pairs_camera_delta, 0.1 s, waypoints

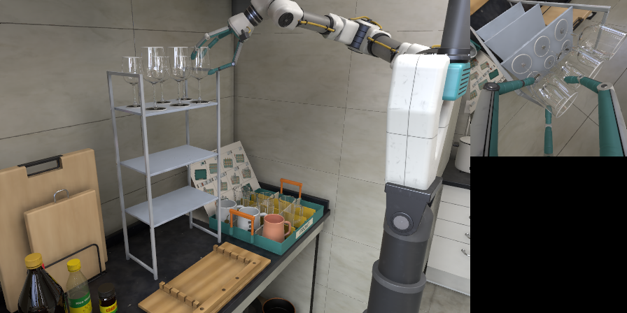R -108 -314 1145, -75 55 36, -62 -78 -9, 76, tips 0 -40 200, 39 23 199, -42 23 199. Base. Camera 746, 1 -95 -31

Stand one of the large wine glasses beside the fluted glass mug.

position x=+4 y=-5 z=-6 rotation rx=+0.0 ry=-0.1 rz=+0.1 grip=-20 thumb thumb_x=+0 thumb_y=+11 thumb_z=-2 index index_x=-17 index_y=-9 index_z=-2 middle middle_x=+17 middle_y=-8 middle_z=-2 | base forward=+0 left=+0 turn_left=+0.0
